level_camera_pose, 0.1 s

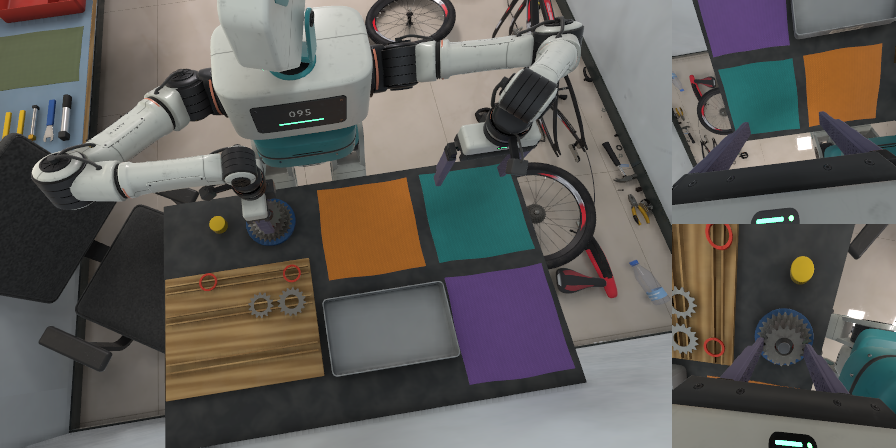R -196 872 319, 0 100 0, -16 0 99, 75. L 267 721 349, 0 100 0, -99 0 -15, 128. Base. Camera 939, -2 95 32, 100 3 0
R451718330500600500484500599075 L567680337500600500401500485128 B500500500

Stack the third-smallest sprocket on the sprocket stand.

R451719329500600500484500599066
